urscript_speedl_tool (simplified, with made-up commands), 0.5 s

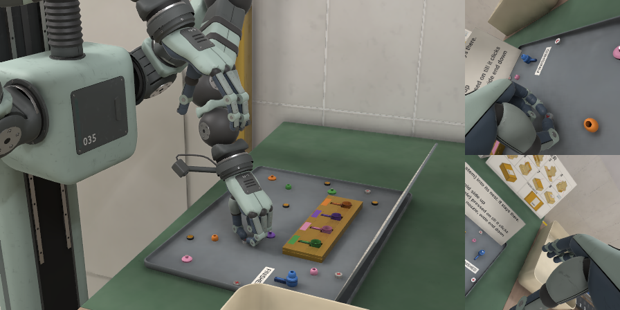R -30 271 845, 0 100 0, 84 0 -55, 81, tips 13 -10 103, 18 89 104, 3 90 105, -11 90 102. L 20 544 985, 0 100 0, -59 0 81, 1, tips 14 -28 90, 15 -47 92, 5 -36 60, -8 -34 54. Base. Camera 549, 0 36 93, 100 1 0

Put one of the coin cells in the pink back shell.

right: speedl(in_tool([0.000, 0.000, 0.000, 0.00, 0.00, 0.00]), a=5)
right: rq_move(0)
right: set_thumb([0.000, 0.000, 0.000])
right: set_index([0.000, 0.000, 0.000])
right: set_middle([0.000, 0.000, 0.000])
right: set_ring([0.000, 0.000, 0.000])
left: speedl(in_tool([0.001, 0.000, -0.020, 0.00, 0.00, 0.00]), a=5)
left: rq_move(254)
left: set_thumb([0.002, -0.002, -0.001])
left: set_index([0.000, 0.000, 0.000])
left: set_middle([0.000, 0.000, -0.002])
left: set_ring([0.000, -0.002, -0.002])
set_base([0.000, 0.000, 0.000])
